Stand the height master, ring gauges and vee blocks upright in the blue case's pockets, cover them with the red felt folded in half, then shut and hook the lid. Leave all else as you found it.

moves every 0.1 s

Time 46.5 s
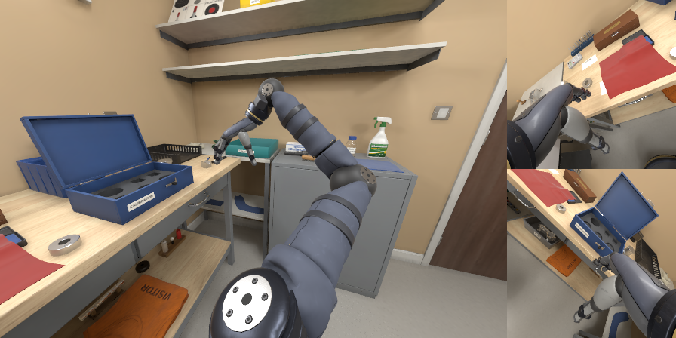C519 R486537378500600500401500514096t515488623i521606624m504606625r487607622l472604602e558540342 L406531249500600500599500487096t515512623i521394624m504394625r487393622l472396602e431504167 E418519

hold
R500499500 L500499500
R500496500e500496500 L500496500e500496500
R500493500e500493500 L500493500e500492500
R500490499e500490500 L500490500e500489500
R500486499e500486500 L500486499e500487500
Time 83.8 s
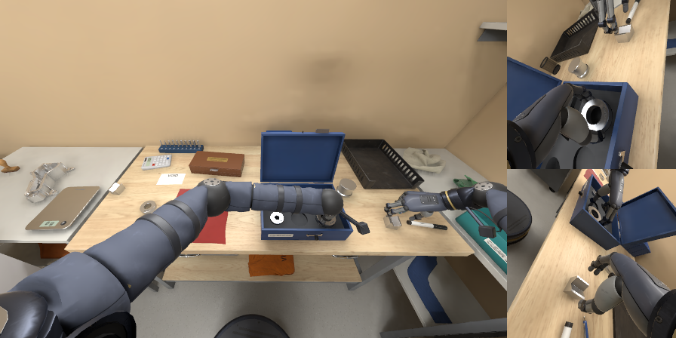C543 R639641337506598518404500529062t515508625i524585626m506585625r490541566l479539559e632577254 L570644338494600506429500430064t516491625i524412625m506412625r490457556l478458551e475586316 E510543

L500502499496500496500
L498503501495500495500
L498503501496500496500
L498502501t500477497i499512500
hold
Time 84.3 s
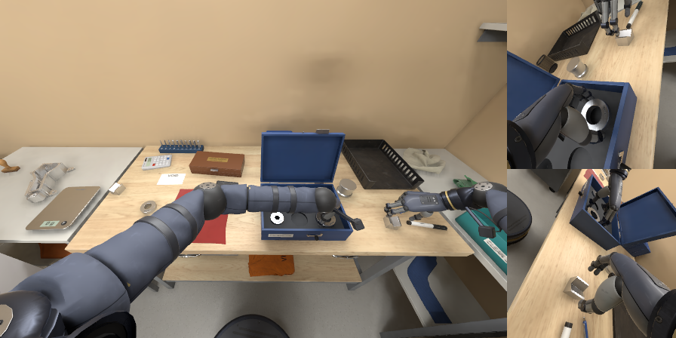C543 R639641337506598518404500529062t515508625i524585626m506585625r490541566l479539559e632577254 L570646338500600500429500430064t516491625i524412625m506412625r490457556l478458551e472589315 E510543

hold
hold
hold
L499499500
hold
L500499500
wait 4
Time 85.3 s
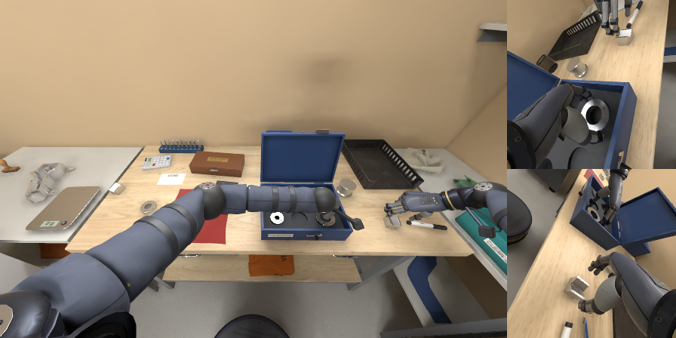C543 R639641337506598518404500529062t515508625i524585626m506585625r490541566l479539559e632577254 L570646338500600500429500430064t516492624i524412625m506413625r490457556l478458551e472589315 E510543

Lt499476497i500511500m500512499
R500501500t500504500i500495500m500495500 L499500500t499483498i500508500m500508499
R501508501 L499501500t500495500i500502500m500503500
R501516502t500504500i500496500m500495500 Lt501501500i500499500m500499500
R501521503t500504500i500495500m500495500 L499501501t501502500i500498500m500498500
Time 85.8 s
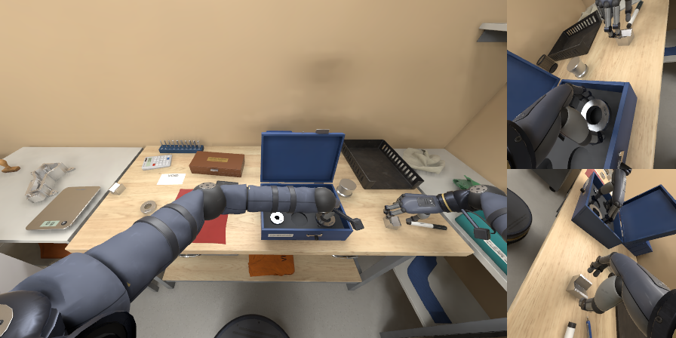C543 R640646338506598518404500529053t515512625i524580626m506579625r490541566l479539559e631579256 L570646338500600500429500430067t515493624i524411625m506411625r490457556l478458551e472589316 E510543

R501522504499499500500t500504500i500495500m500495500 L499500501t500503500i500497500m500497500
R501517503t500504500i500495500m500495500 L499496500t500505500i500496500m500496500
R500510502500500500500t500504500i500494500m500495500 L499491500t500508500i500494500m500491500r500501502l500500503
Rt500504500i500494500m500495500 L500486500i500497500m500495500r500502506l501502505
Rt500505500i500494500m501500500 L500484499m500498500r500501504l501503506
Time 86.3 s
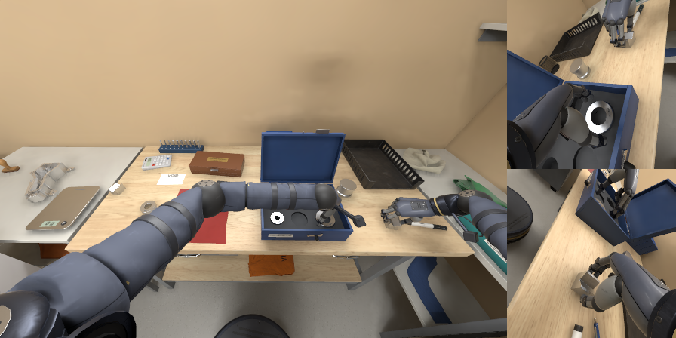C543 R640652339505598518404500529039t515518625i524572626m506572625r490541566l479539559e627582261 L570641338500600500429500430082t516502624i524405625m506403625r490459560l478459555e471587316 E510543

Rt500505500i500500499 L500483499m500501500r500503504l501502504
Rt500501500i500498500m500499500 L500482500t499500500r500502503
R500500500t501509498i499493499m500494499r500500499l500500499 L500481500r500501503l500500502
Rt502518496i498488498m499490497r500500497l500500497 L499483500
Rt502523494i498486496m499489496l501500497 L500489500r500500502
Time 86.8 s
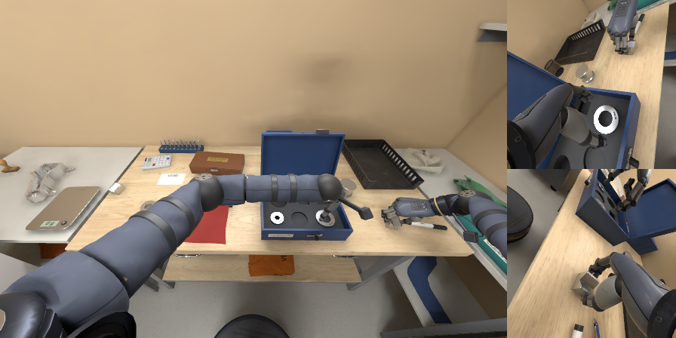C543 R640652339505598518404500529035t515521624i524571626m506571625r490541564l479539557e627582261 L570632338500600500429500430082t515502624i524405625m506404625r490461564l478461559e471583318 E510543

Rr500500497 Lr500499502
Rt502523494i499486496m500489497r500500497l501501497
hold
Rr500500497l500500498
Rl500500498
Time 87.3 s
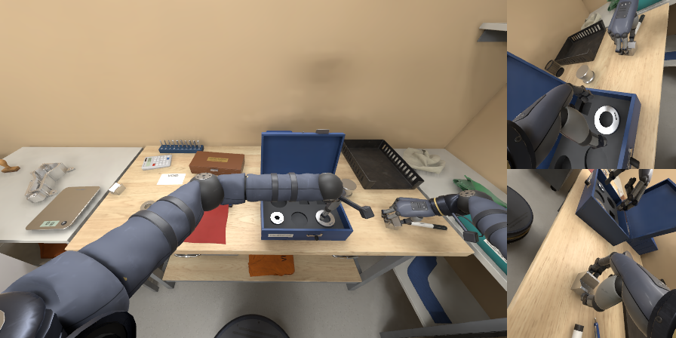C543 R640652339505598518404500529034t515521624i524570625m506570625r490541559l479540554e627582261 L570632338500600500429500430082t515502624i524405625m506404625r490460566l478461559e471583318 E510543

R501500500r500501497l500500498
L500501500
hold
Rr499501499l500501499
hold
Lt500499500i500501500m500501500
R500495499 L486499502500497500500t500491500i500505500m500506500e488498505
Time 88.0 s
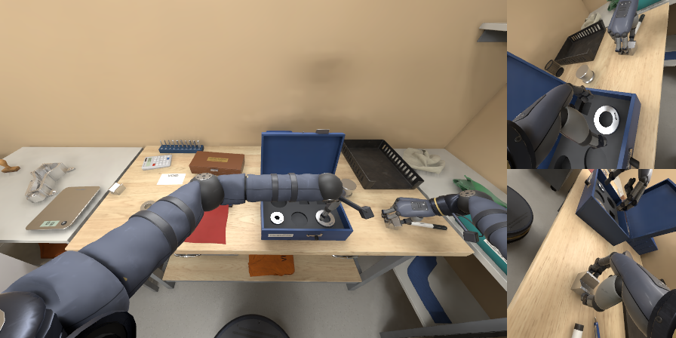C543 R640652339505598518404500529034t515521624i524570625m506571625r490542557l478541551e627582261 L570632338500600500429500430082t515502624i524405625m506404625r490460566l478461559e471583318 E510543

R500487497r500501499l500501499 L463499506500491500500t500490500e468501509
R499472498500499500500 L448500510500487500500t500495500i500505500m500505500e456504508
R497456499500497500500 L443500510500486500500t500497500i500505500m500505500e455503506
R493448501501496500500 L443499509500485500500t500499500i499500500m500501500
R488450502500496500500 L445499509499485500500t500492500i500502500m500503500r500500499
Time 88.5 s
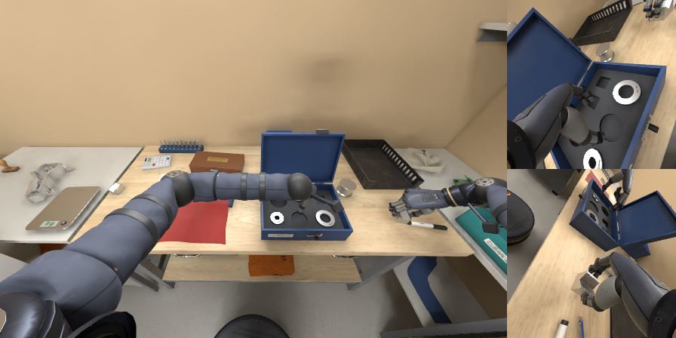C543 R640639338505598518403500526034t515521624i524570625m506570625r490543556l478542551e631576256 L548632342500600500444501417065t515493624i524413625m506412625r490460566l478461559e450584321 E510543

R477460507500495500500 L446499510499486500500t501500500i500501500m500501500r499500500
R463474513500495500500e501492504 L446501510500486501500t500493500i500505500m500505500r500500499l501500499e457498497
R451487517500495500500e498496508 L445500511500486501500t500502500i500502500m500501500r500500501l501500500
R447494518500496500500 L445499511500486500500
R447498518500496500500 L445500510499486500500t500504500i500499500l500500501
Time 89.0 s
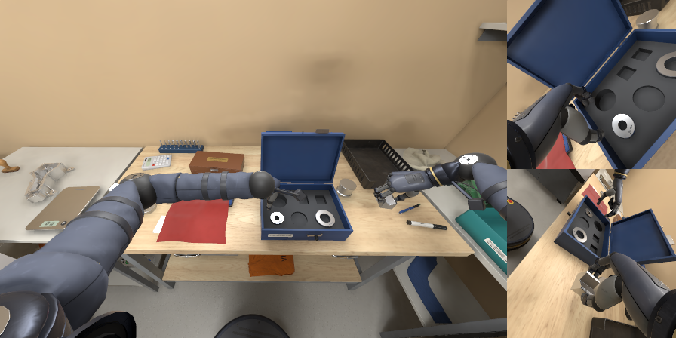C543 R619624345504598518401501517034t515521624i524570625m506570625r490543556l478542551e631572258 L515632348501600500471501404059t515490625i524416625m506415625r490460566l479461559e426584319 E510543

R448498518500496501500 L446500510499486501500
R448498517500496501500 L446500509500486501500
R448498517500496500500 L446500510500486500500e462492485
R448499517501495500500e485502523 L445500510500486500500e464490484
R449500517501495500500e483502524 L445500510500486501500e466491482
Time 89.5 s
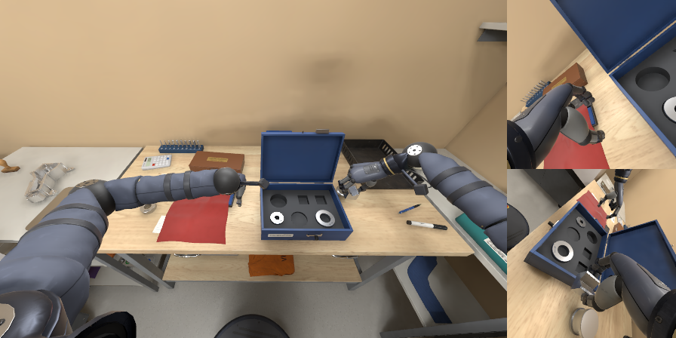C543 R591624355502598518400500509034t515521624i524570625m506570625r490543556l478542551e624576270 L485632354501600500497500400062t515492625i524415625m506415625r490460567l479461560e405582310 E510543

R454505516500496500500e482505523 L446500509500486501500e468492480
R462513513500496500500e481508520 L446499509500486500500e470491480
R475522508500496500500e484511513 L446500510500486500500e471489479
R489528503500497500500e488514506 L447500510500486500500
R498525500501498501500e494510502 L447500509500486501500
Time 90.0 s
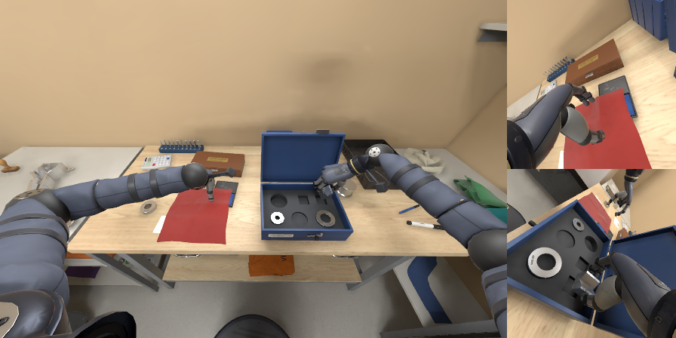C543 R574634361501598518400501501034t515521624i524570625m506570625r490543556l478542551e615581279 L456632359501600500524500403062t515492625i524415625m506415625r490460567l479461560e389576299 E510543

R500515499 L447499509500486501500
R500505499 L446499510500486500500
L445499510500486500500
L445500509500486500500
L446500510500486500500
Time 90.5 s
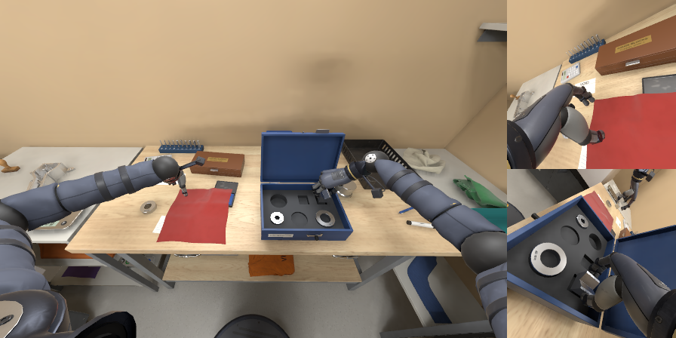C543 R573638361500598519400500501034t515521624i524570625m506570625r490543556l478542551e614582279 L426632365501600500549500413062t515492625i524415625m506415625r490460567l479461560e379571288 E510543

R500499499 L446500510500486500500
L447499509500486500500
L446499509500486501500e494490493
R500498500 L446499510500486501500
L446500510501486500500
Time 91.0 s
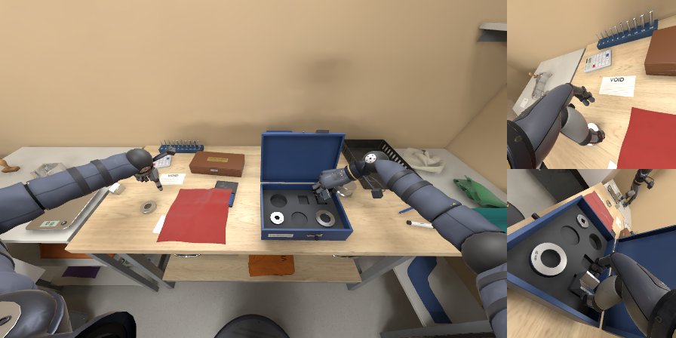C543 R573638361500598519400500501034t515521624i524570625m506570625r490543556l478542551e614582279 L396632370500600500570499429062t515492625i524415625m506415625r490460567l479461560e374567283 E510543

L446500509501486500500
L446499509500486501500
L446499510500486501500
L446500510500486500500
L446500510500486500500
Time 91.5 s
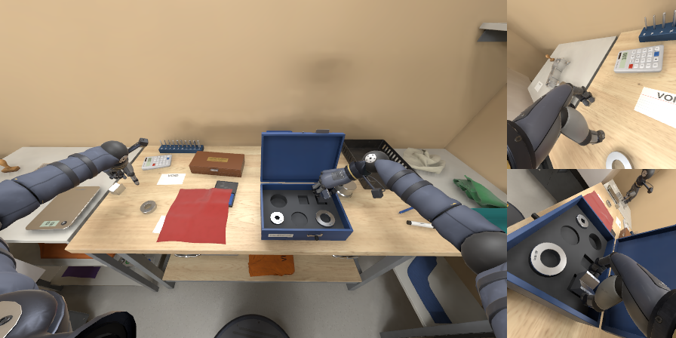C543 R573638361500598519400500501034t515521624i524570625m506570625r490543556l478542551e614582279 L366632376501600500586499450062t515492625i524415625m506415625r490460567l479461560e375567284 E510543

L447500510501486501500
L448501510501486501500
L454508509500486501500
L464518507500485501500
L478521504501488501500
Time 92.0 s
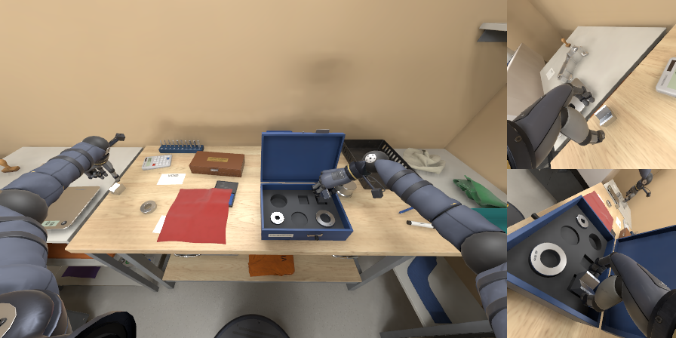C543 R573638361500598519400500501034t515521624i524570625m506570625r490543556l478542551e614582279 L341636380501600499597499475062t515492625i524415625m506415625r490460567l479461560e385572297 E510543

L492517502501493501500
L499510500
L500503499500499501500
hold
L500500500
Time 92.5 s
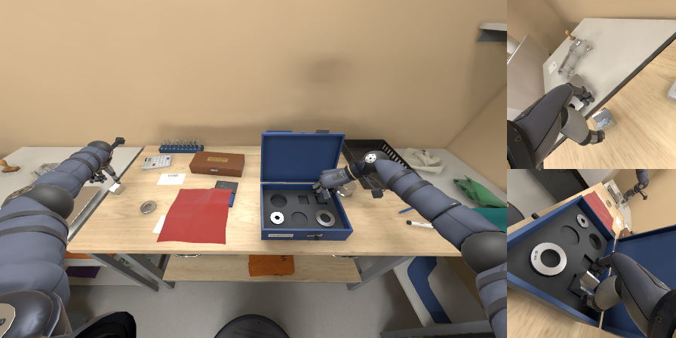C543 R573638361500598519400500501034t515521624i524570625m506570625r490543556l478542551e614582279 L338641381500600500598500482062t515492625i524415625m506415625r490460567l479461560e390575301 E510543

hold
R499501499502500497500
R497504497507500493500
R497505497508500493500
R499505497
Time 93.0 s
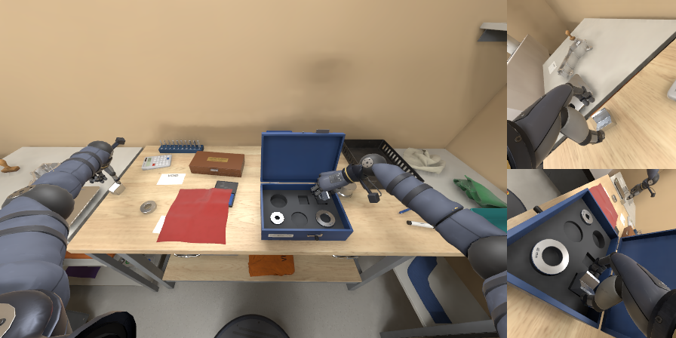C543 R573640361507596526400507501034t515521624i524570625m506570625r490543556l478542551e616583277 L338641381500600500598500481062t515492625i524415625m506415625r490460567l479461560e390575301 E510543

R499503498501500499500
R497501497
R497500497498500502500
R500502499495500505500
R501505501494500506500
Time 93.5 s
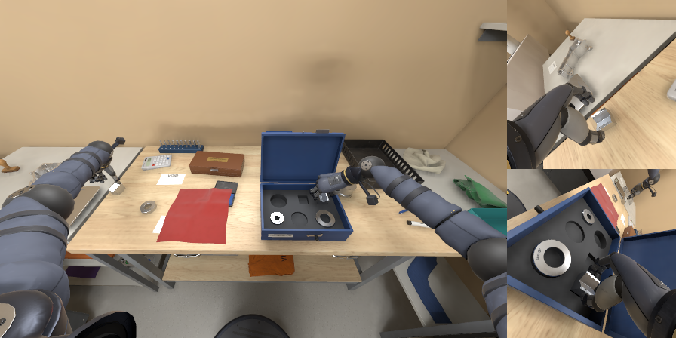C543 R572642360505597524400505501034t515520624i524570625m506570625r490543556l478542551e615584277 L338641381500600500598500481062t515492625i524415625m506415625r490460567l479461560e390575301 E510543

R502510502495499504500
R502509501497499502500
R501504500499500501500
hold
hold
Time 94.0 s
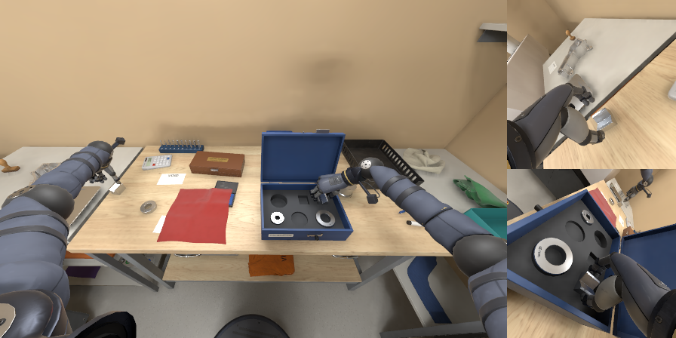C543 R573645361500598519400500501034t515520624i524569625m506570625r490543556l478542551e613585279 L338641381500600500598500481062t515492625i524415625m506415625r490460567l479461560e390575302 E510543

hold
Rt501512498i499494499m500494498 L501507499502499500500t500495500i500505500m500505500
Rt500501500i500500501m500499500 L501515497504499499500
Rt500499500i500502500m500502500 L500521497504499499500i500505500m500505500
R500500500t500498500i500503500m500503500 L500522499504499500500t500496500i500505500m500505500e503507500
